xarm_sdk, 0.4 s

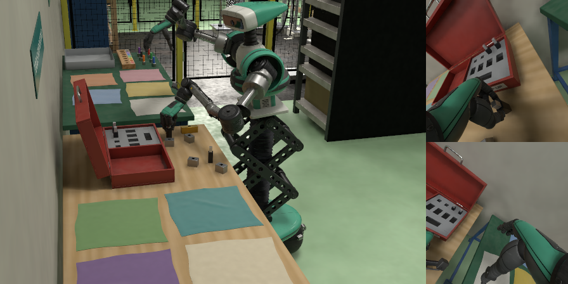R 480 -50 375, 0 0 -100, 100 0 0, 96, tips 15 -12 123, 21 106 124, 4 106 125, -13 107 122, -28 104 102. L 461 137 48, 0 0 -100, -91 -41 1, 8, tips 15 -28 124, 16 -59 125, 6 -44 68, -10 -40 60, -21 -40 54. Base. Camera 697 2283 951, -19 -89 -41, -98 19 2
right.set_servo_cartesian([480.0, -50.0, 375.3, -180.0, 0.0, 90.0])
right.set_gripper_position(850)
right.move_thumb(14.9, -12.0, 123.1)
right.move_index(21.1, 105.6, 124.2)
right.move_middle(3.9, 106.3, 125.3)
right.move_ring(-12.6, 106.7, 121.6)
right.move_little(-28.2, 104.3, 102.2)
left.set_servo_cartesian([461.4, 137.3, 47.7, 179.7, 0.0, -65.6])
left.set_gripper_position(74)
left.move_thumb(15.2, -28.1, 124.0)
left.move_index(15.7, -58.9, 125.1)
left.move_middle(6.2, -43.9, 68.0)
left.move_ring(-9.5, -40.4, 60.0)
left.move_little(-21.2, -39.6, 54.5)
base.move(0.0, 0.0, 0.0)

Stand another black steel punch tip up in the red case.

right.set_servo_cartesian([480.1, -50.1, 375.2, -180.0, 0.0, 90.0])
left.set_servo_cartesian([461.6, 137.0, 67.3, 179.7, 0.0, -65.6])
left.set_gripper_position(0)
left.move_thumb(16.0, -35.4, 122.4)
left.move_index(16.7, -52.7, 122.9)
left.move_middle(6.2, -44.0, 63.6)
left.move_ring(-9.5, -41.4, 57.0)
left.move_little(-21.3, -40.8, 51.4)
